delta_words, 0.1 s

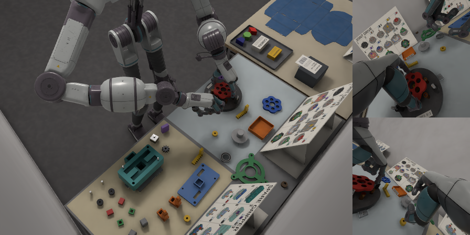R 199 1277 877, 50 86 -6, 86 -50 -11, 17, tips 24 32 133, 26 84 135, 9 55 93. L 268 1329 1061, 0 100 -1, -74 0 67, 65, tips 22 1 153, 21 -115 155, 9 -55 79. Base. Camera 2249, 2 83 56, 100 -3 0

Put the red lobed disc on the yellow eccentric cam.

R right 0 open 1t500500500i499500501m500500500 L right 3 down 2 away 2 tipaway 0 close 16t500491501i501509501m500500500 B500500500
